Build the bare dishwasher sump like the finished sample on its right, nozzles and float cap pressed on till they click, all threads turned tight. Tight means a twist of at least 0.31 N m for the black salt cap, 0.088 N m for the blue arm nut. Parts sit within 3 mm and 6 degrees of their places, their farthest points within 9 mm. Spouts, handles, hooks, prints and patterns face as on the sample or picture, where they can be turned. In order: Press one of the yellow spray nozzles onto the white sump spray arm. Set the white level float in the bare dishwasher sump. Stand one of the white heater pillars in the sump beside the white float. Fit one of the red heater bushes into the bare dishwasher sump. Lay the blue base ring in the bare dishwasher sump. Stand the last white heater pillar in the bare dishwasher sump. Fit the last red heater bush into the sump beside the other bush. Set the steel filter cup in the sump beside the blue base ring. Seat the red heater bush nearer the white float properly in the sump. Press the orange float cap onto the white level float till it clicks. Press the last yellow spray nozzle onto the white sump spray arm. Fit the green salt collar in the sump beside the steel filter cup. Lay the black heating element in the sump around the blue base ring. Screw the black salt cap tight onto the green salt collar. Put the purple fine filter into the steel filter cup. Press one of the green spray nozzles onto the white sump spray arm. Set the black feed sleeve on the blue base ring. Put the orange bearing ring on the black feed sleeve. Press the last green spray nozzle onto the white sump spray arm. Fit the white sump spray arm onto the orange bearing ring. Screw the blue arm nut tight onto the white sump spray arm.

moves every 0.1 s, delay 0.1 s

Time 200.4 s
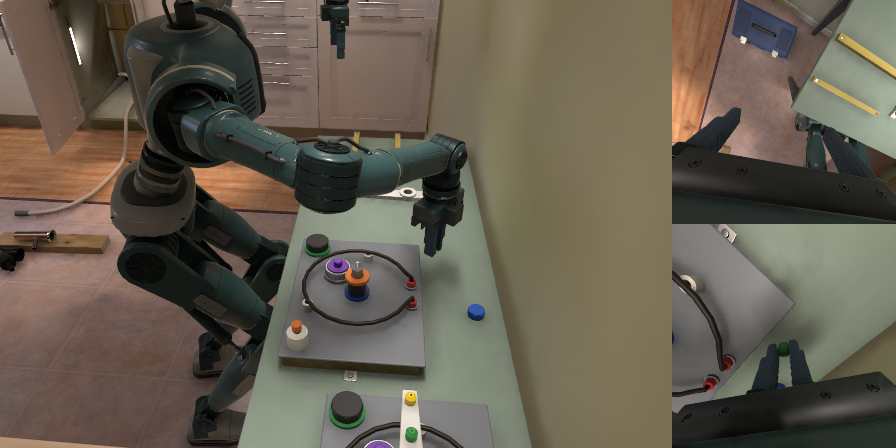C536 R547663464501600500565500576015e497589411 L500619633500600500515500401110e427564648

R486503556501496500500e523498532
R487504557500496500500
R487504558500496500500
R486505557500496500500
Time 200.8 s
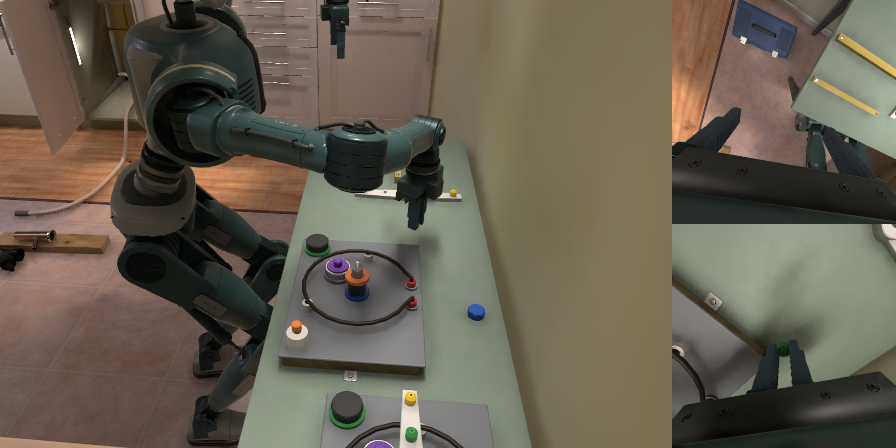C536 R541664487501600500560500580015e507589424 L500619633500600500514500401110e427564649

R486504556501496500500
R486504556501495500500
R486505557501495500500
R487505556500496499500e510504551
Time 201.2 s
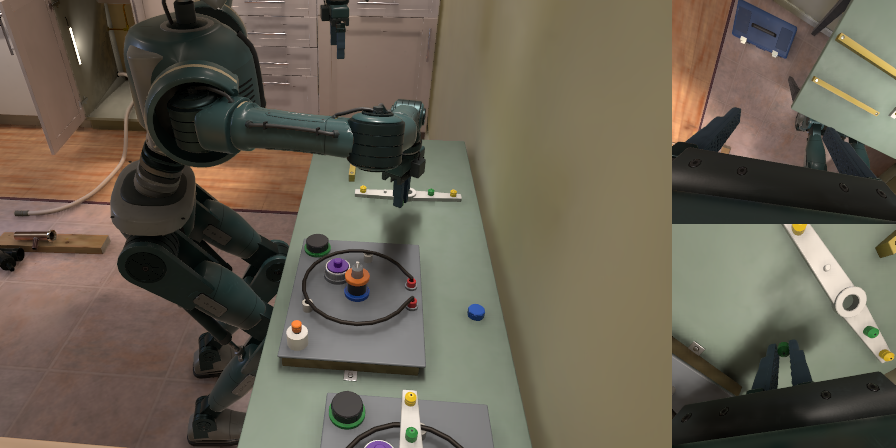C536 R535666511500600500555500583015e515591442 L500619633500600500515500401110e427564649

R487505552500496499500e506504549
R490504540501496500500e503504537
R493503526501496500500
R497500513
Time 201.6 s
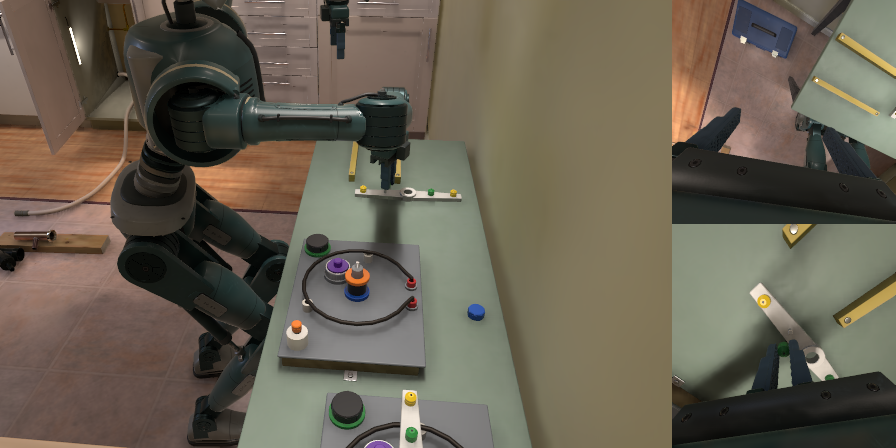C536 R530668532501600500550500587015e518593462 L499620633500600500515500401110e427564649

hold
hold
hold
R501506497
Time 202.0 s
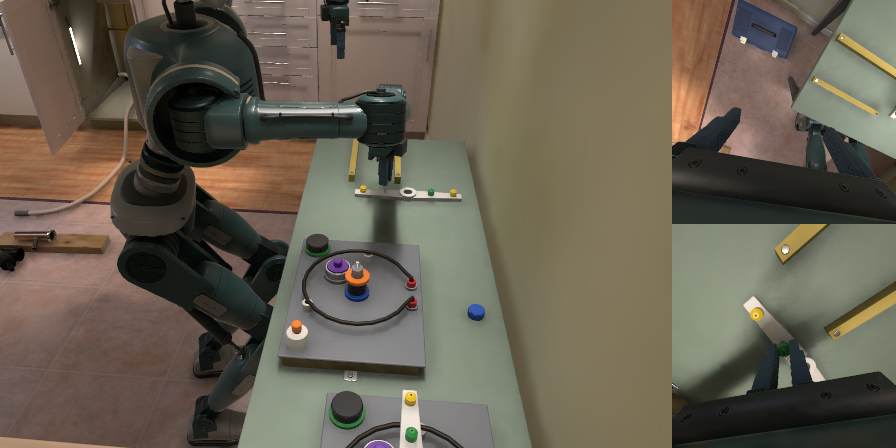C536 R530668535501600500548499588015e518594464 L500619633500600500514500401110e427564649

R502511495
R502513496
R501510499
R500511500
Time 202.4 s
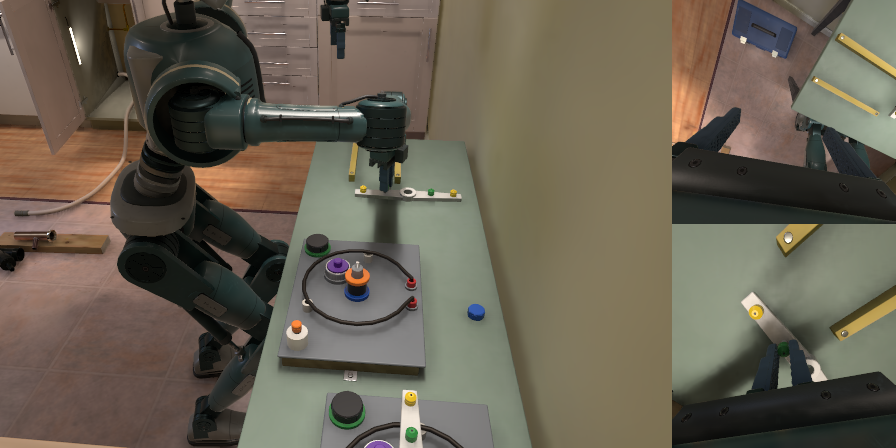C536 R530673534501600500548499588015e518595464 L500619633500600500514500401110e427564649

R499514500
R499518498
R499520498
R499518498
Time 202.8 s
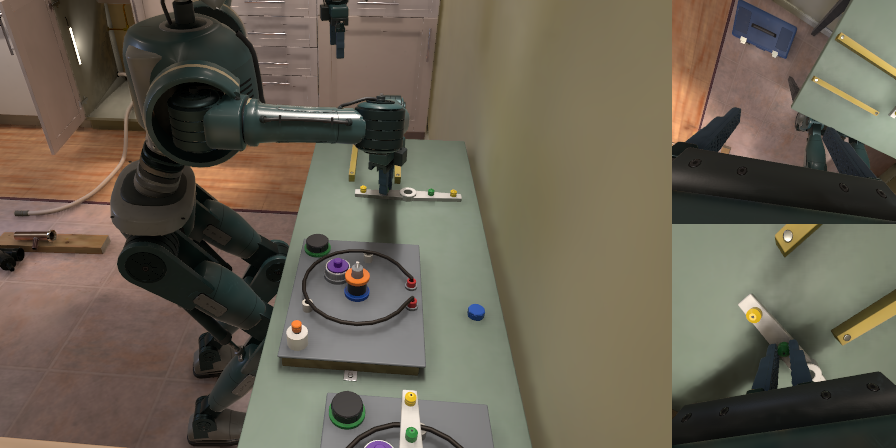C536 R530675534502600501548498588016e518597464 L499619633500600500514500401110e427564649

hold
hold
R500507498
R500501499499500501510
R501500499
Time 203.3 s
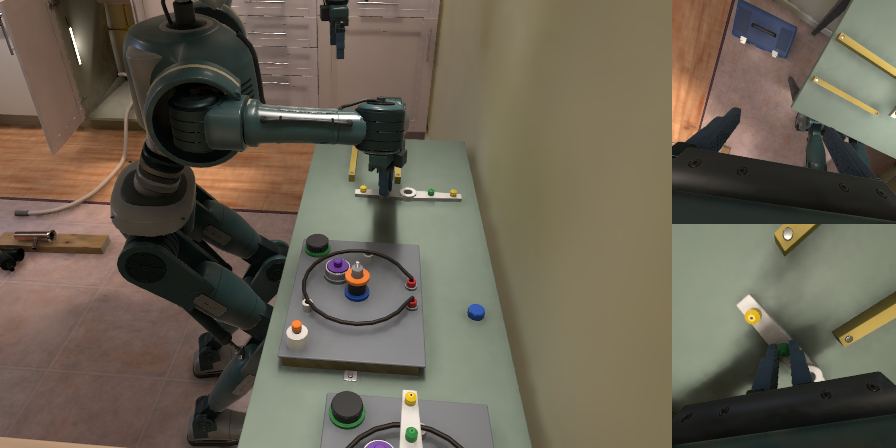C536 R530675534501600501548499588015e518598464 L499620633500600500515500401110e427564649

hold
R500499500
hold
hold
hold
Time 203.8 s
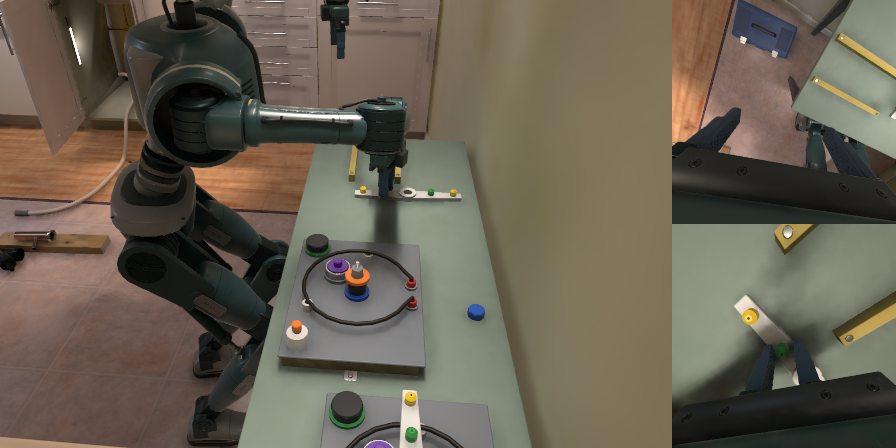C536 R530675534501600500548500588025e518597464 L500619633500600500515500401110e427564649

R500492500
R500484500500499500500
R504479500500494500500
R509480499500488500530
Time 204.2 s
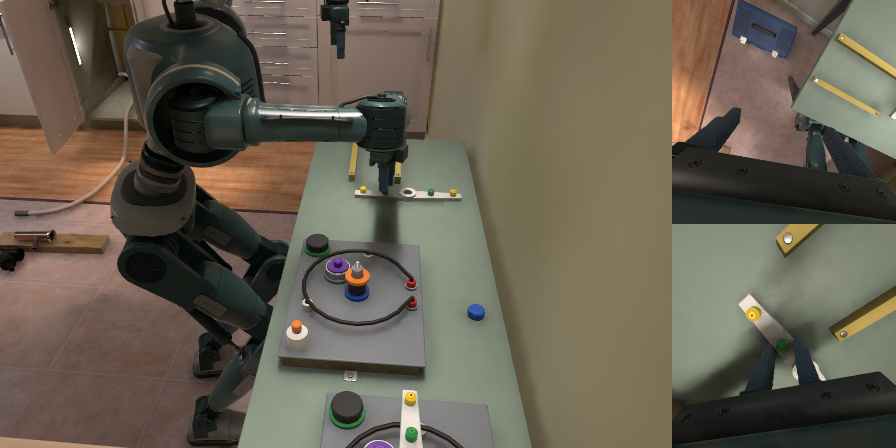C536 R530671534501600500547499588025e518596464 L500619633500600500514500401110e427564649

R515487498500485500500
R519496498500485500500
R521506498500485500500
R521513498500485500500
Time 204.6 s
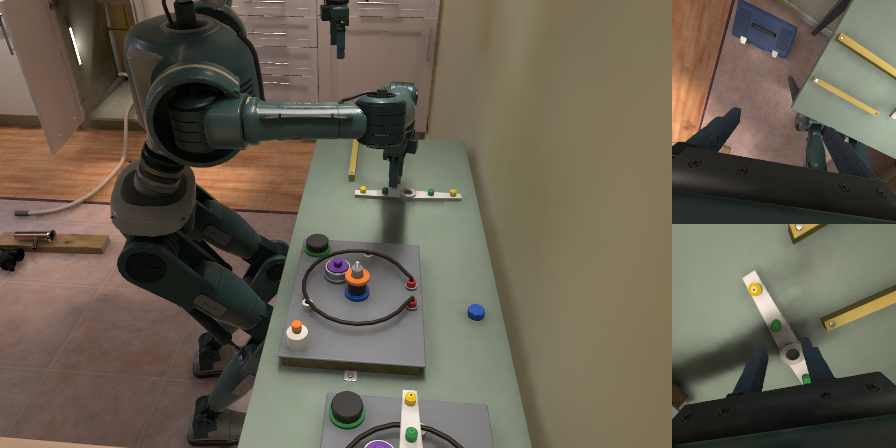C536 R537667534501600500528500596049e518593463 L500619633500600500514500401110e427564649

R517512499500485500500
R512507499500485500500
R506502500500490500500
hold
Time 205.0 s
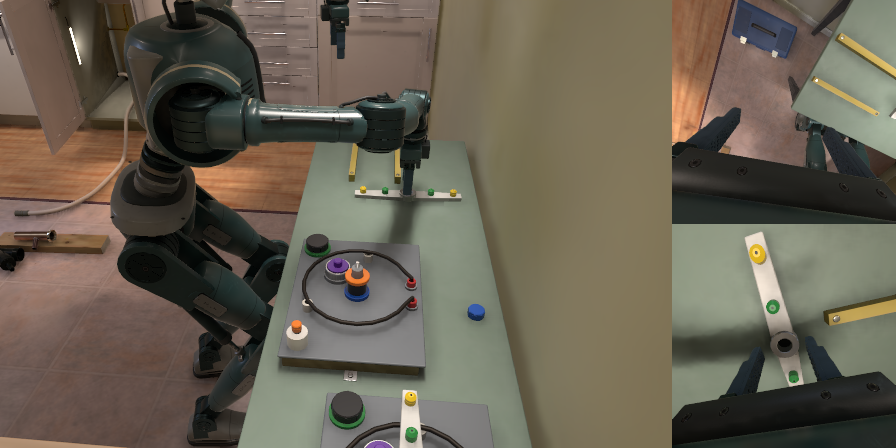C536 R543670533501600500507500600055e518597465 L500619633500600500515500401110e427564649

hold
hold
R501506500500501500500
R502512499
R501515499500501500500
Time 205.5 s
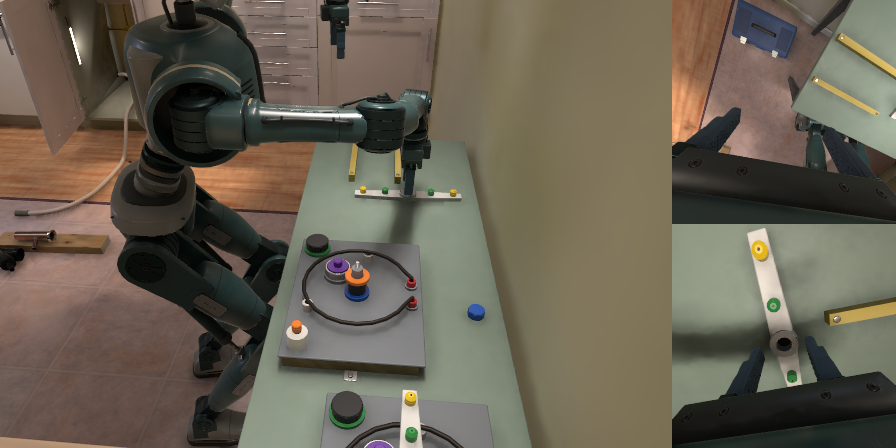C536 R544671533501600500506500600055e518597466 L499619633500600500515500401110e427564649

R500514500
R500510501
R500506500
hold
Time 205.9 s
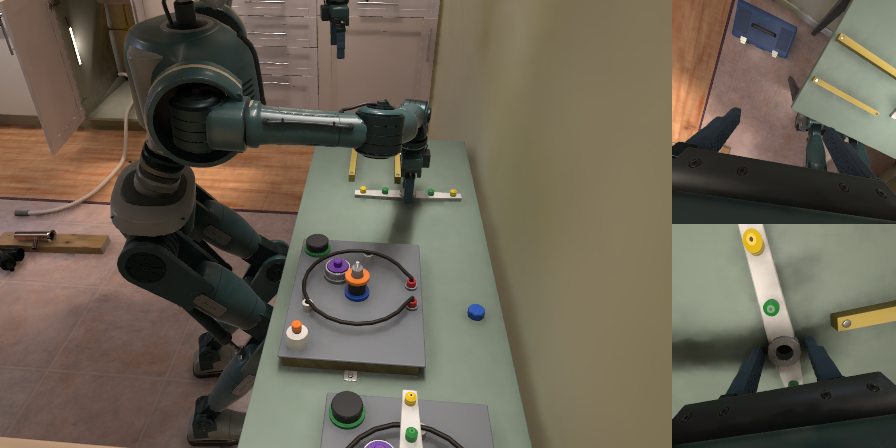C536 R544677533500600500507500600055e518600467 L500619633500600500515500401110e427564649

R500501500
hold
R500500500500500500475
hold
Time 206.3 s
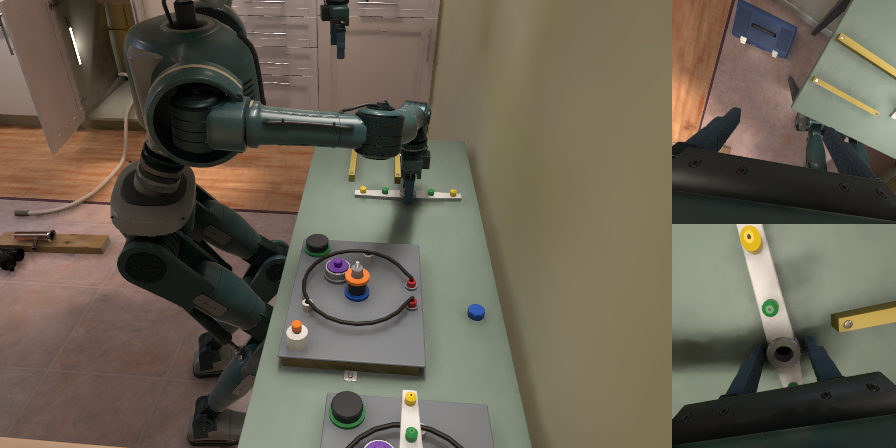C536 R544677533501600500507500600055e518601467 L500619633500600500515500401110e427564649

hold
hold
hold
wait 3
R499493496500492500500
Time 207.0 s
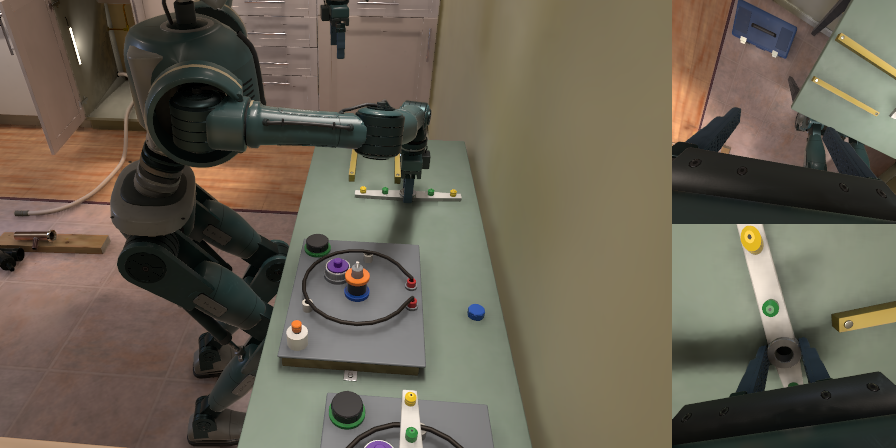C536 R544677533501600500507500600040e518601467 L500619633500600500515500401110e427564649

R497485491500484500500
R493475480500481500500
R489468470500481500500
R487466461500480500500
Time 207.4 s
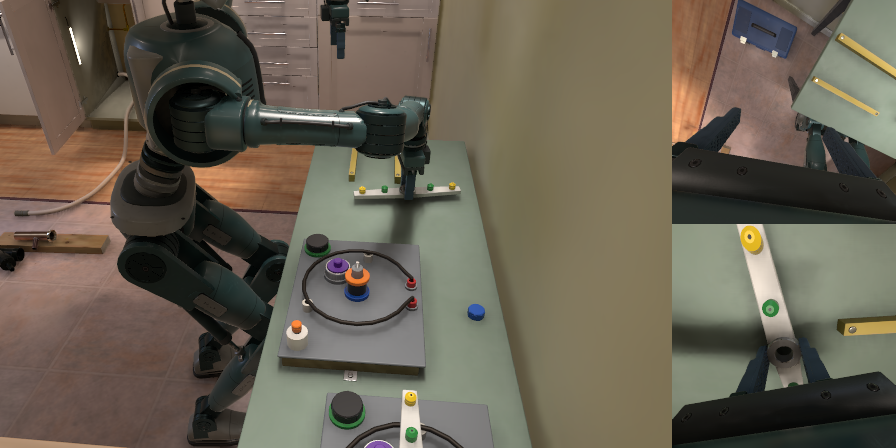C536 R542672529501600500489500599040e518597461 L500619633500600500514500401110e427564649

R485469456500480500500e492477453
R483474453499481501500e488480452
R482476452499481501500e484484451
R482478451499480501500e480488450
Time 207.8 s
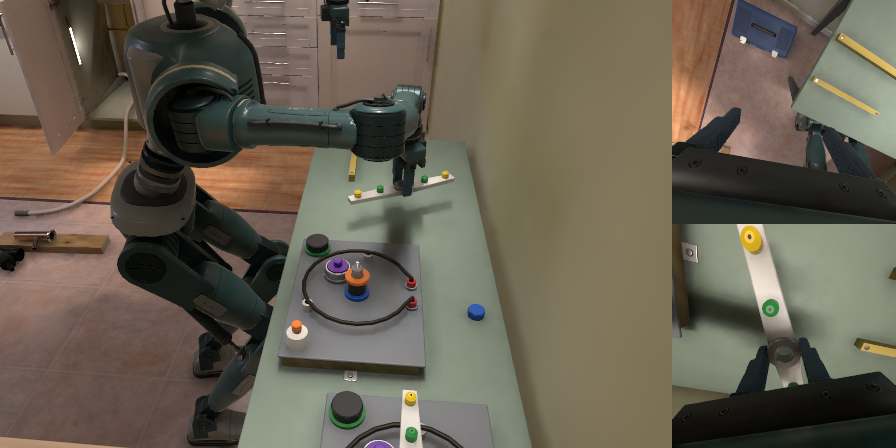C536 R536659511502600500462500592040e515588442 L500619633500600500515500401110e427564649

R482480449500480501500e475490449
R482482449500481501500
R482484448499481501500
R482485449499481500500
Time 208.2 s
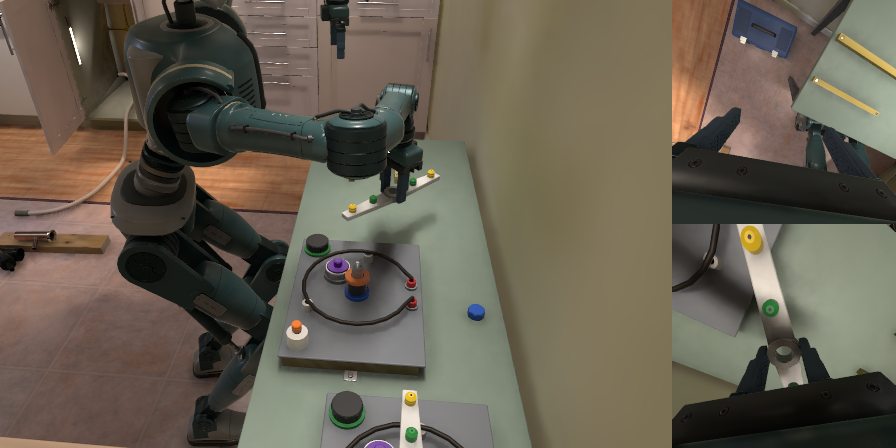C536 R528651491501600501437500578040e505584421 L500619633500600500514500401110e427564649

R481487448499480500500
R481488447500480501500
R481490447500481501500
R481492447499481501500
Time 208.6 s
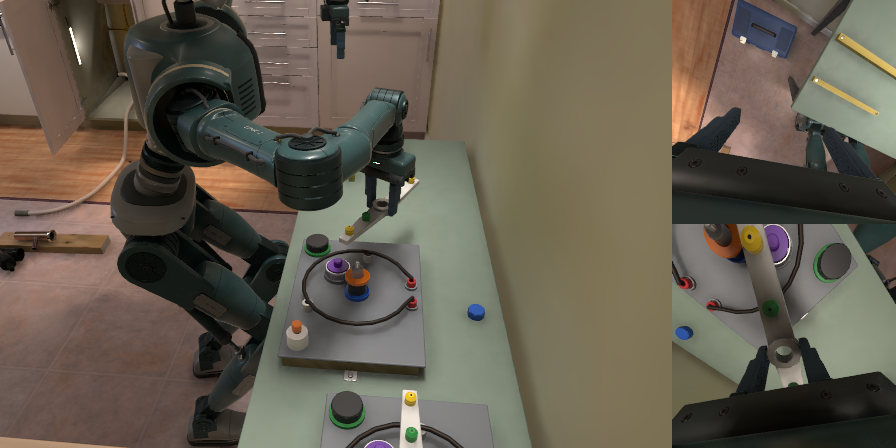C536 R521645470501600501418501557040e488585402 L500619633500600500514500401110e427564649

R481494447499481500500
R482498448500481500500
R482502451500480501500
R486505463499480501500
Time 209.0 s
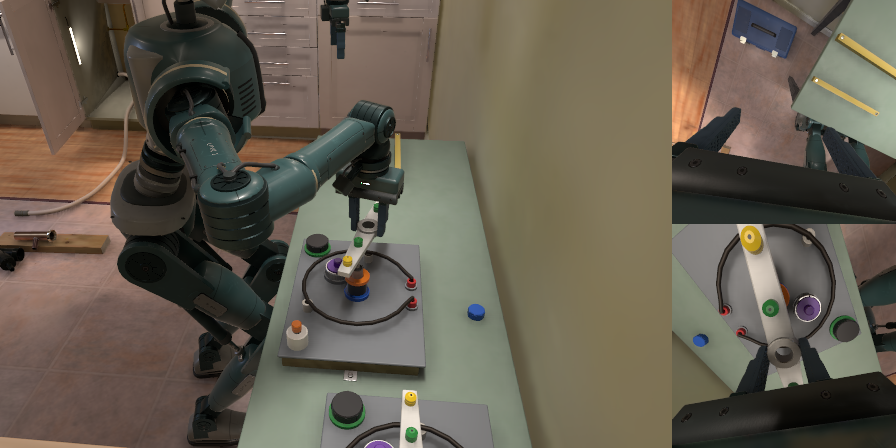C536 R513643448502600501406501533040e465591390 L500619633500600500515500401110e427564649

R492506477499482500500
R497504489499488500500
R499502496
hold
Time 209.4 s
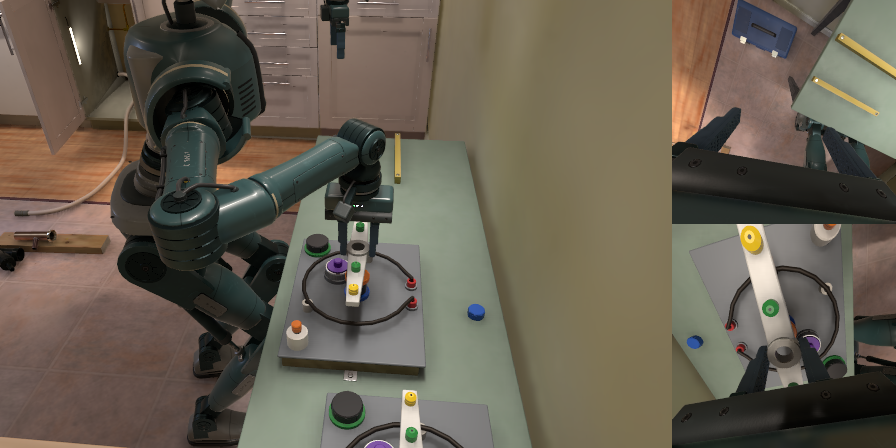C536 R508645437501600500400501509040e453594387 L500619633500600500515500401110e427564649

hold
R500505501501501500500
R500510501501501501500
R500512500
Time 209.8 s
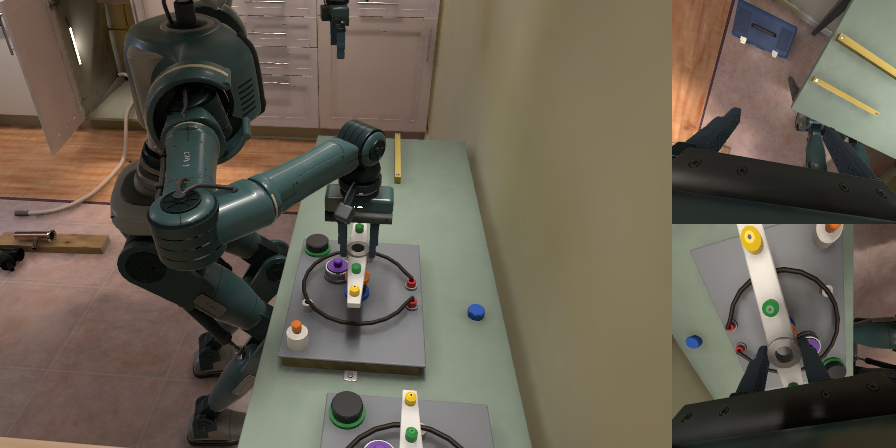C536 R508646437501600500400501509040e452594387 L500619633500600500514500401110e427564649

R501510500
R500511500
R500512500
R500514500
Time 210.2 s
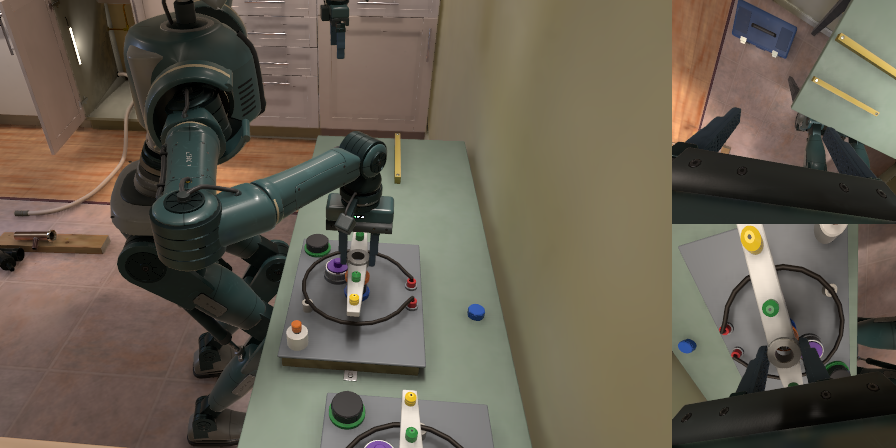C536 R508650437500600501400500509040e453594387 L500619633500600500514500401110e427564649

R500515500
R500512500
R500507500
hold
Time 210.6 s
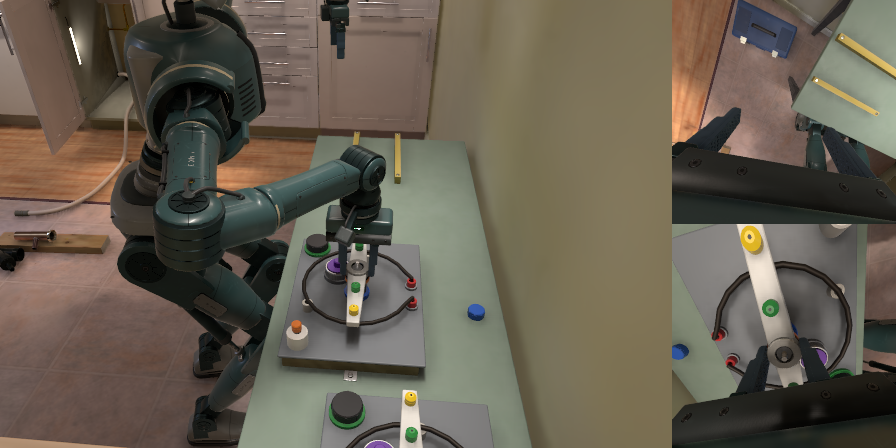C536 R508656437500600501400500509040e453594387 L500619633500600500514500401110e427564649

hold
R500501500500501500511
hold
R500501500500500500500
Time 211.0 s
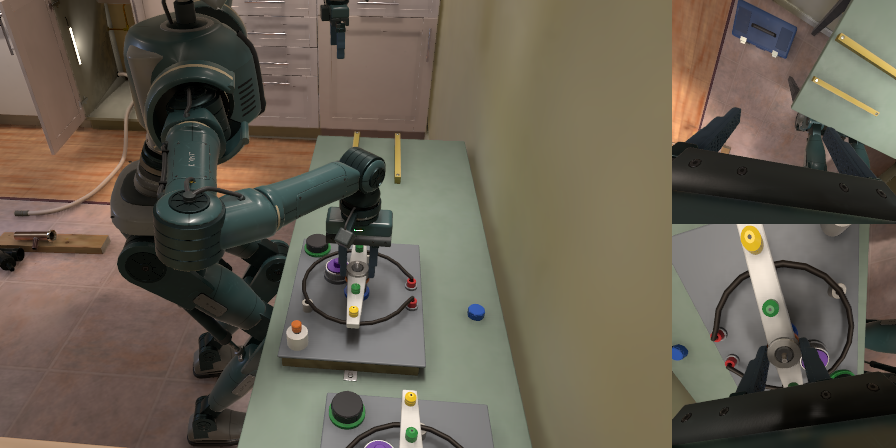C536 R509657437500600501400500510044e453594387 L500619633500600500514500401110e427564649

hold
hold
hold
R500491500
R501481500500498500500
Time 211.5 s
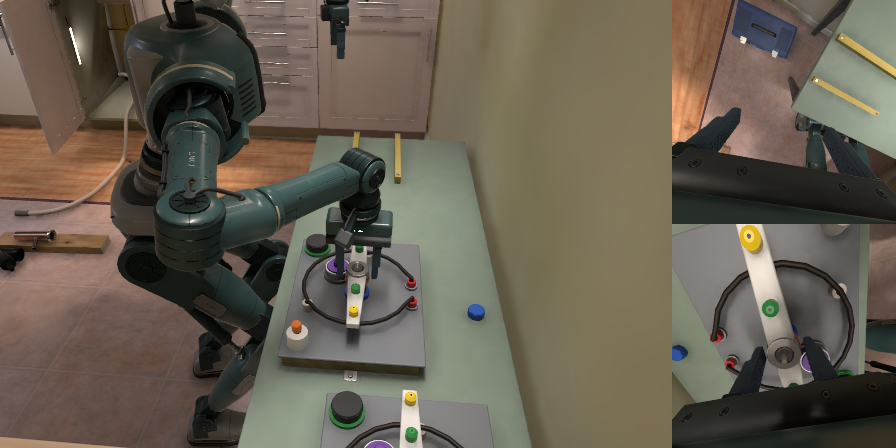C536 R508657437500600501400500510051e453594387 L500619633500600500515500401110e427564649

R506473500500493500500
R514473499500487500495
R528481498500483500500
R538493497500482500500
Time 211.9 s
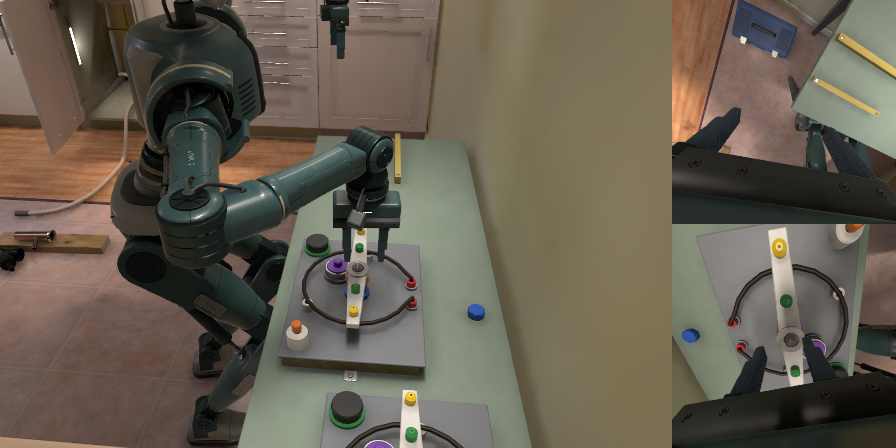C536 R512646436501600501400501497046e455594387 L499619633500600500515500401110e427564649

R544505497500482500500
R545513497500482500500e534491512 Le500501500
R544518497500482500500e534491514
R543519496499483499500
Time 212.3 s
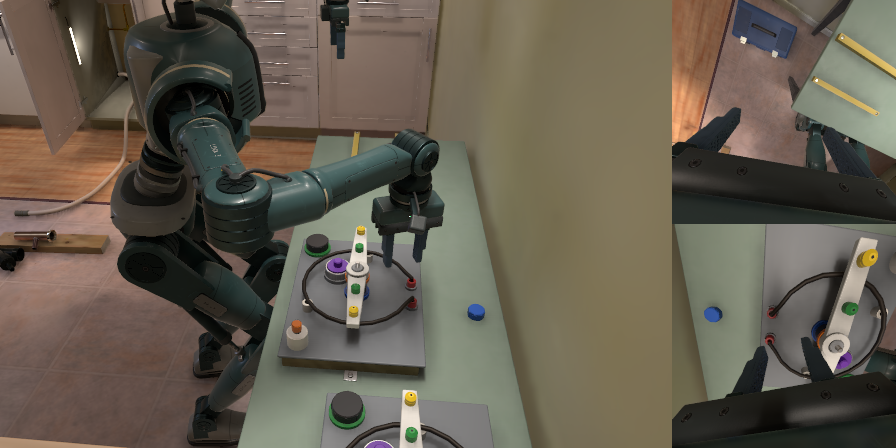C536 R531649435500600501404500471046e468591391 L500619633500600500514500401110e427564649

R542523496500483499500
R541525496500483499500
R540526497500482499500
R539526497500482499500
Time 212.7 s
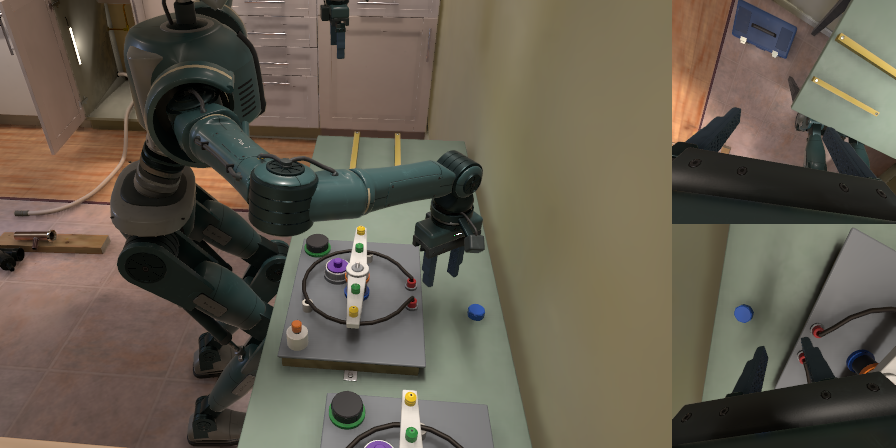C536 R548658433500600500414500448046e482590398 L500619633500600500514500401110e427564649

R537526497500482499500
R533525498500483499500
R523520498500483499500
R513514499500483499500
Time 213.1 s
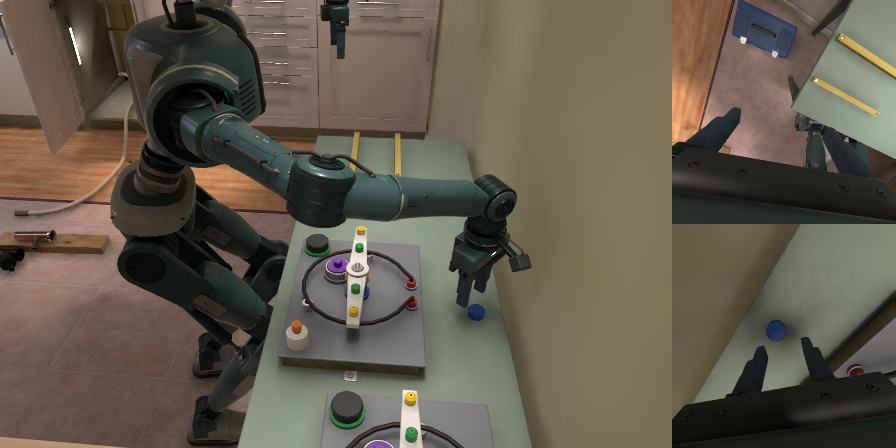C536 R563668432500600501430501428046e494593407 L500619633500600500515500401110e427564649

R506507499499489499500
hold
hold
hold
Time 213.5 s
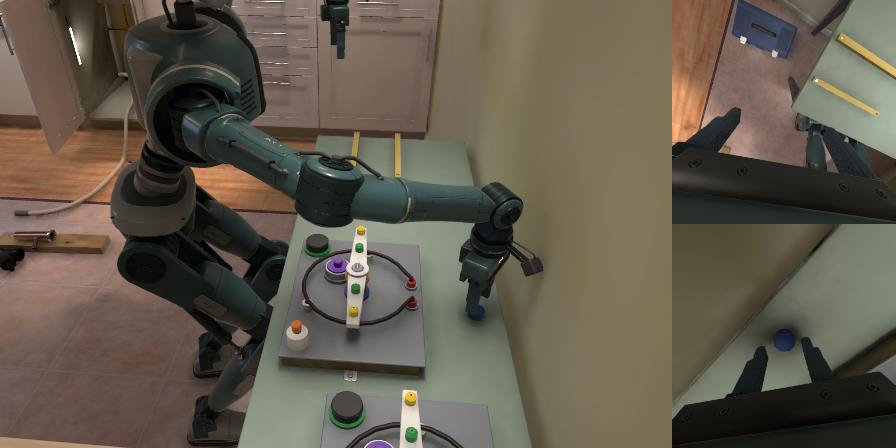C536 R565671432501600500440500420046e496595410 L500619633500600500515500401110e427564649

R500506499
R501512499e503502503
R501515499e503501504
R500512499e503502503
R499509499e501504501
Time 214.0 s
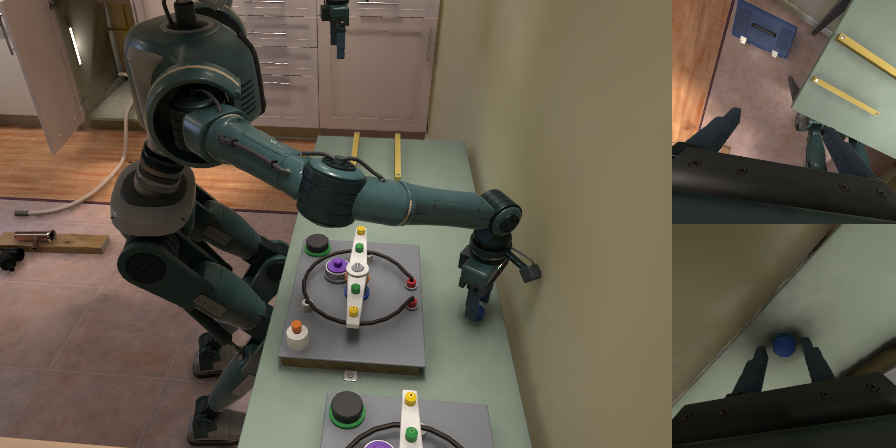C536 R565675432501600500440500420046e497596411 L500619633500600500514500401110e427564649

R499507500
hold
hold
R501500500501500500478
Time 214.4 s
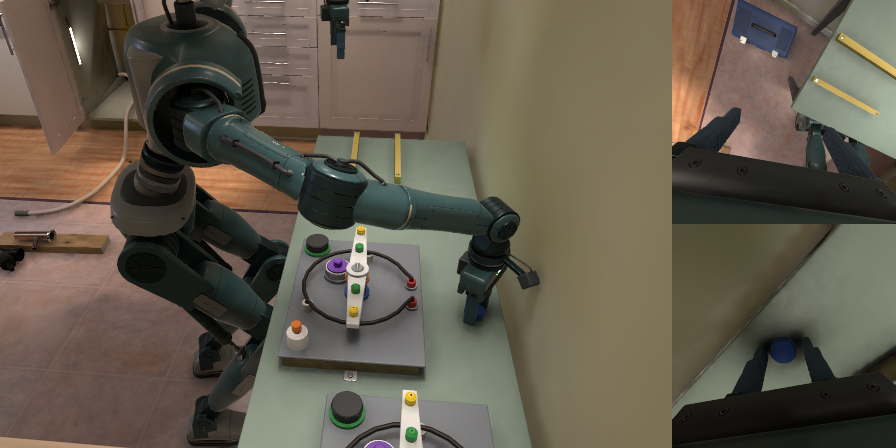C536 R565677432501600500440500420046e498597411 L500619633500600500515500401110e427564649

hold
R500500500500500500500
hold
hold
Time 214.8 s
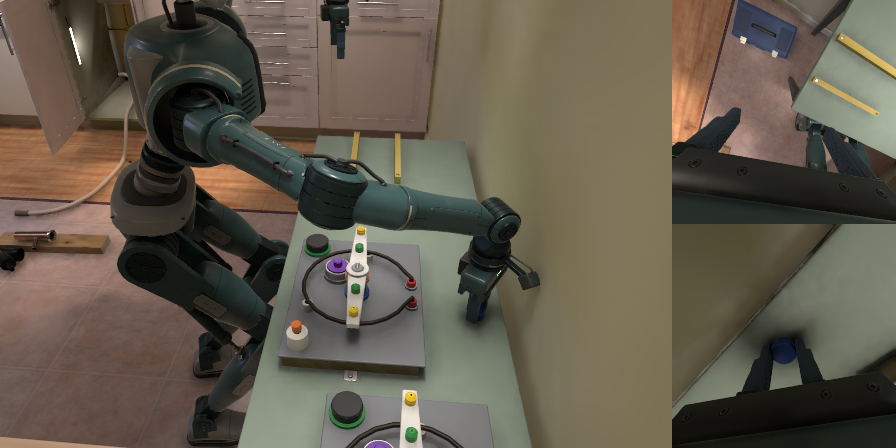C536 R565677432501600500440501420030e498597411 L500619633500600500515500401110e427564649

hold
R495493500500493500494
R489484501500487500500
R478473502500484500500
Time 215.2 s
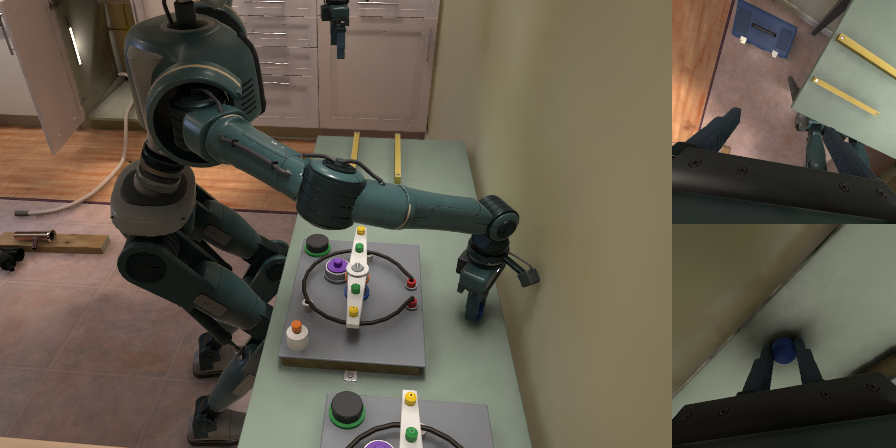C536 R564676432501600500445501416030e497597410 L500619633500600500514500401110e427564649

R468466503500483501500
R459463503500483501500
R455464504500484501500
R452468504500484501500
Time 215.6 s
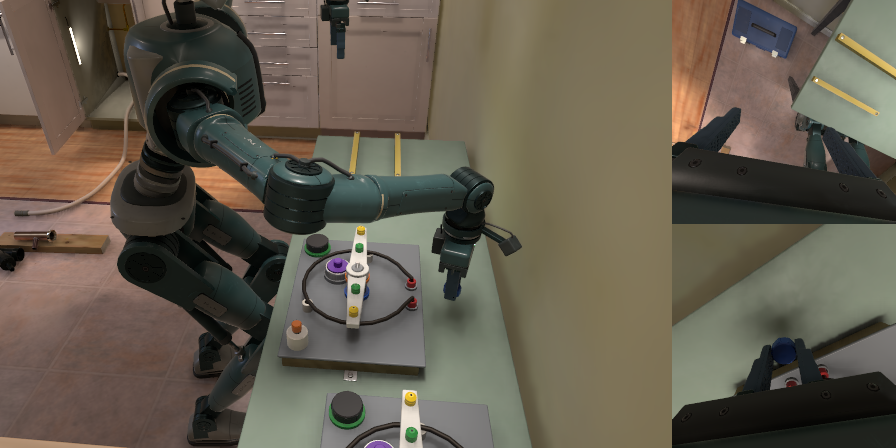C536 R550662433501600500466500406030e487592401 L500619633500600500514500401110e427564649

R450471504500483501500
R448474504500483501500
R447476505500484501500
R446479505500484501500
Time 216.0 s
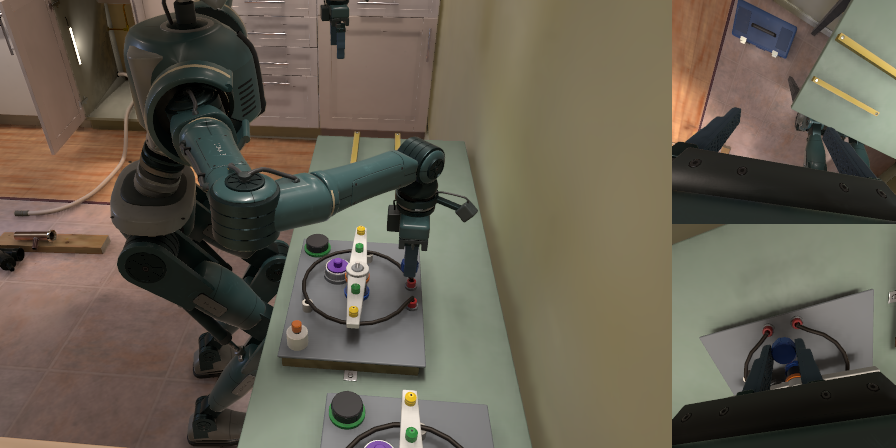C536 R529650435502600500490500401030e470591392 L500619633500600500515500401110e427564649

R449483504500483501500
R460490503500483501500
R474497502500485501500
R487500501501490501500
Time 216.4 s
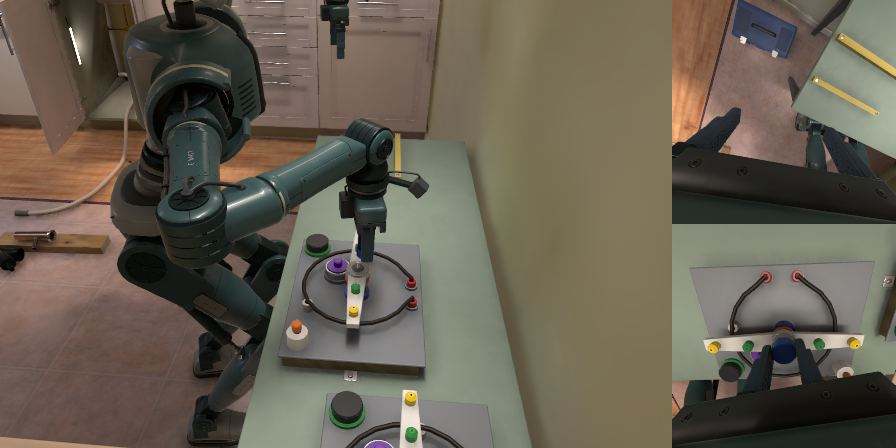C536 R510644437502600500513499401030e455594387 L499619633500600500515500401110e427564649

hold
hold
hold
hold
R500507500
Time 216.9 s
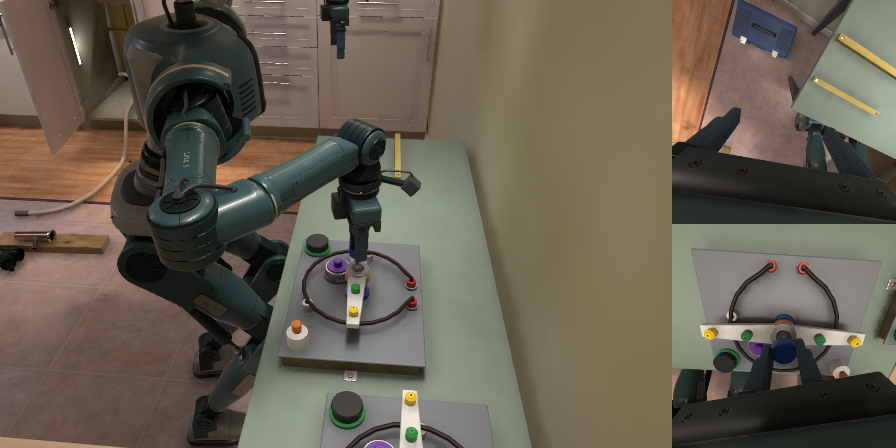C536 R508644437501600501519500402030e452594387 L500619633500600500515500401110e427564649

R500513501
R500513501
R500510500
R500508500
